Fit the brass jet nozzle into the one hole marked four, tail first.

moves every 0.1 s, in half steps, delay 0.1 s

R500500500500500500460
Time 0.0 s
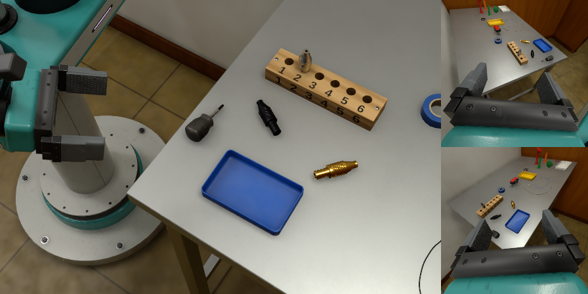C560 R457651351596527507509493401094 L502655486544528415410510457094

R517504503503494501460
R543510511504486500460
R572520517507478501467
R594526522510468502500
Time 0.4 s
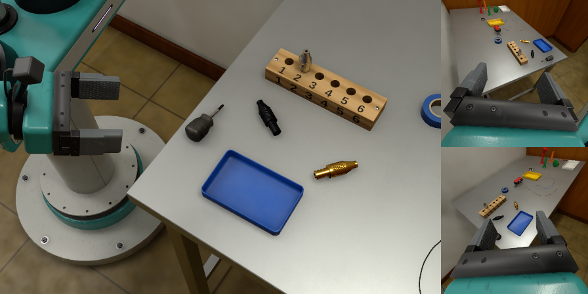C560 R468654354594527520522497402061 L502655486544528415410510457094

R609530524511462504500
R612532527512460506500
R609534528510460511500
R605538526508460516500
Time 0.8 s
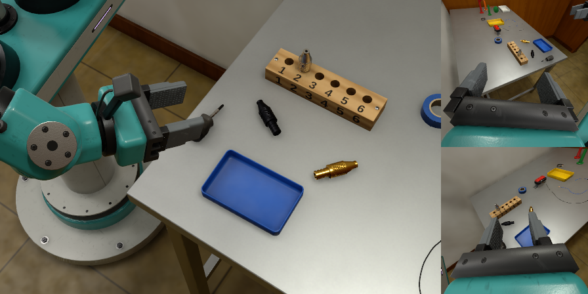C560 R490660359584529547547505412050 L501655486544528415410510457094

R604540524506458522500
R604544524502458528500
R600548524495460536500
R592550521487464542500
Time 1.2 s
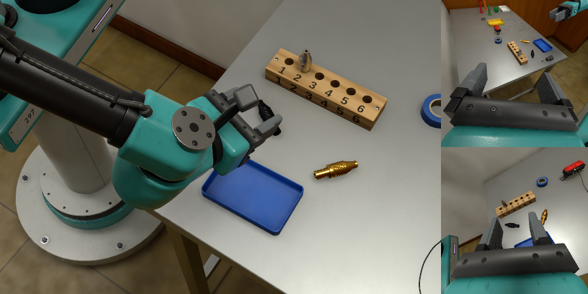C560 R512670364557544570570519431050 L502655486544528415410510457094

R583550516478472548500
R572548512472482549500
R563548508468490548500
R553544504463498548500
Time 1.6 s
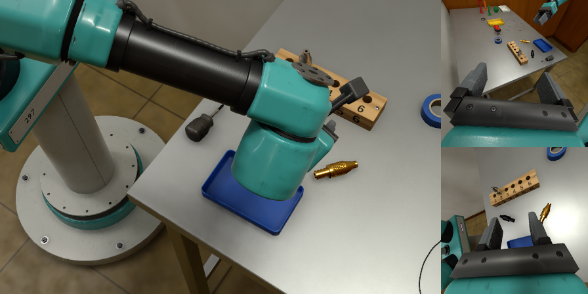C560 R528680367525572565571533437050 L501655486544528415410510457094

R548544504460504547500
R540542501458508542500
R535544499454514539500
R528540498454518537500
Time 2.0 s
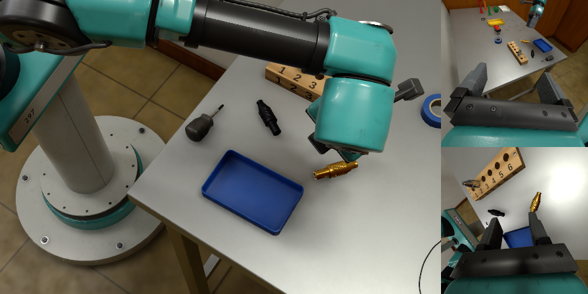C560 R538691367497594535553531421050 L502655486544528415410510457094

R522540496452520534500
R517542494450522530500
R513540494453520527500
R508536494459518521500
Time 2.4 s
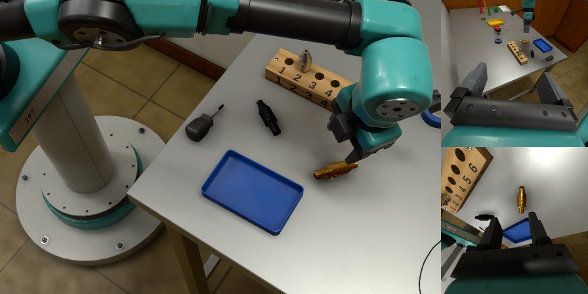C560 R542698366481598506536513408050 L502655486544528415410510457094

R503530496470514516500
R498526496481510511500
R498522496490504507500
R499514498
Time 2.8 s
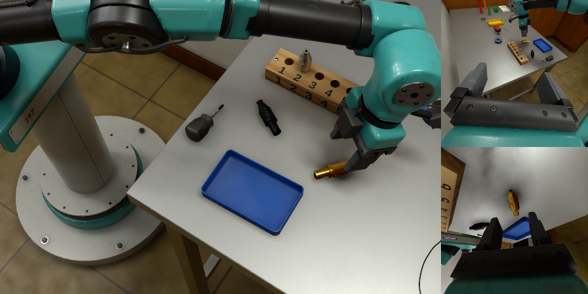C560 R542704365472596492528500404050 L502655486544528415410510457094

R499508498500500500500
hold
hold
R500502500
R501514502
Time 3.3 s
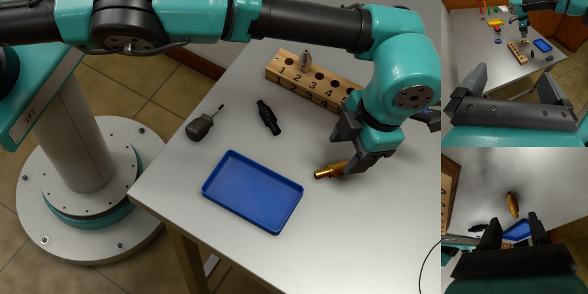C560 R542705365472596492528500404050 L502655486544528415410510457094

R501528502
R499542503
R496548502
R496542502
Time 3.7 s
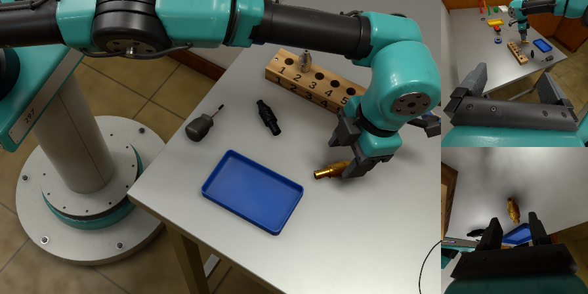C560 R542712366472596492528500404050 L502655486544528415410510457094

R497532499500500500486
R497522499
R500514500
hold
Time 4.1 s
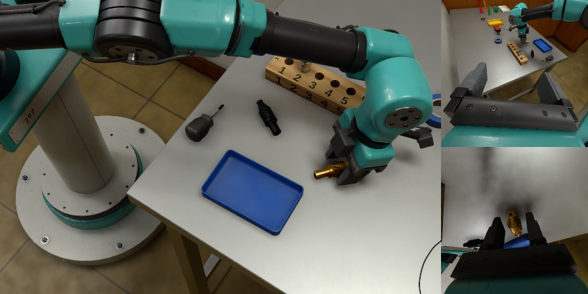C560 R541718365472596492528500404036 L502655486544528415410510457094

R500502500
R500500500500500500464
hold
R500500500
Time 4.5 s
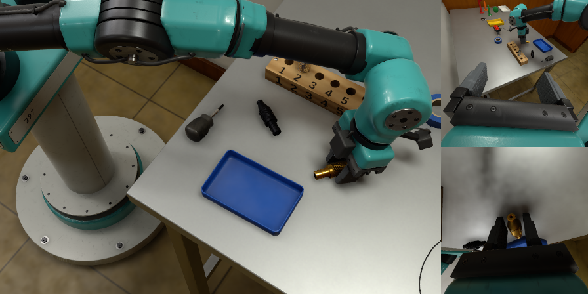C560 R542719365472596492528500404024 L502655486544528415410510457094

hold
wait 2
R500488500
R500476500
R500462500
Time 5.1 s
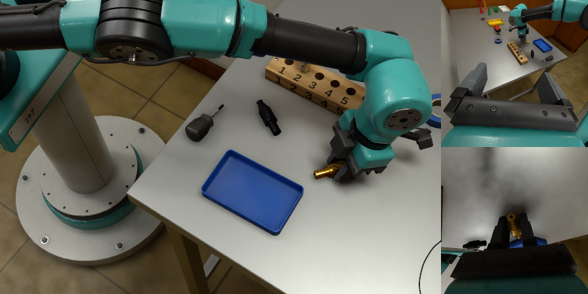C560 R542717365472596492528500404023 L502655486544528415410510457094

R500456500
R500458500
R500472500
R500484500
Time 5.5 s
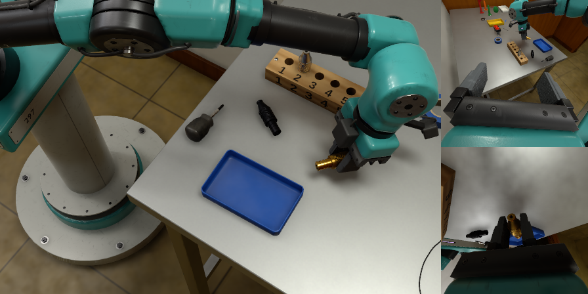C560 R541709366472596492528500404023 L502655486544528415410510457094

hold
hold
hold
R501488511508496489500
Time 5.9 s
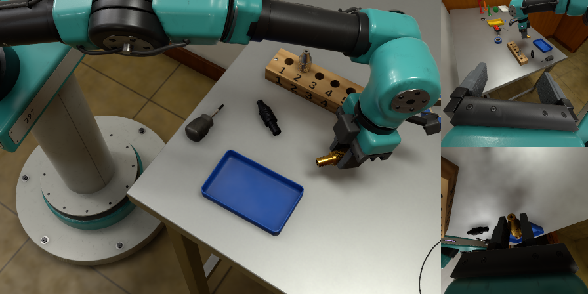C560 R542708366473596493528501404023 L502655486544528415410510457094

R503478525516490477500
R505470539523486465500
R506474550531484459500
R503474554533482453500
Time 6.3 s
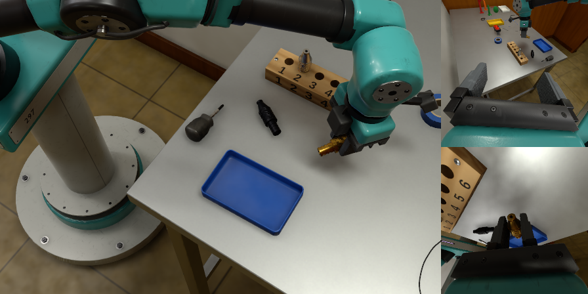C560 R542703373495600507538508408023 L502655486544528415410510457094

R504480556533482453500
R504482556533480453500
R504486556533480453500
R502488552534482455500
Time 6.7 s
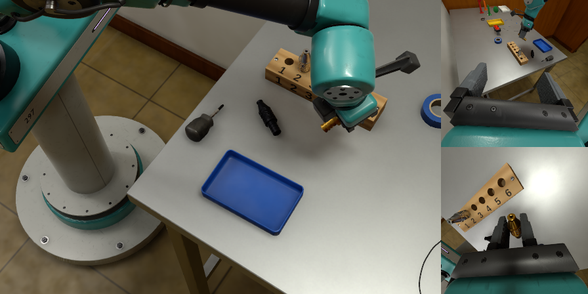C560 R543699387529589535557513419023 L502655486544528415410510457094

R502490546531484459500
R502492541529486462500
R503494539526486466500
R502496537524486467500
